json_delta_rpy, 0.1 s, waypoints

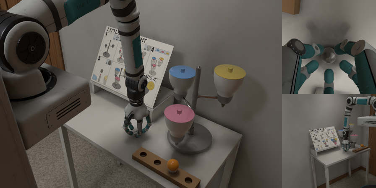R 518 2 39, 0 0 -100, 67 75 0, 40, tips 0 -28 147, 27 -9 147, 17 22 146, -16 23 146, -27 -8 147. Base. Camera -235 -526 845, 69 46 -55, 56 -83 0

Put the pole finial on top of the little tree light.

{"arm": {"position": {"x": -0.5, "y": 0.8, "z": -13.6}, "rotation": {"roll": -0.1, "pitch": 0.5, "yaw": 0.0}, "thumb": {"thumb_x": 0.0, "thumb_y": -0.1, "thumb_z": 0.0}, "index": {"index_x": 0.1, "index_y": 0.1, "index_z": 0.0}, "middle": {"middle_x": -0.7, "middle_y": -0.9, "middle_z": 0.5}, "ring": {"ring_x": 0.4, "ring_y": -0.5, "ring_z": 0.4}, "little": {"little_x": -0.1, "little_y": 0.0, "little_z": 0.0}}, "base": {"forward": 0.1, "left": -0.5, "turn_left": 0.0}}
